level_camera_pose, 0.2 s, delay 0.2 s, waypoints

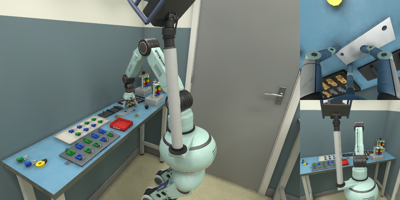R -153 580 1284, 0 100 1, -99 0 12, 62, tips 0 -39 147, 34 20 147, -33 20 147. Base. Camera 597, 1 36 93, 100 -3 0
R462645571500600501401500512062t500500500i500500500m500500500 B500500500

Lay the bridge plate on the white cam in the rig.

R467645569500600500401500512062i500499500 B500499500
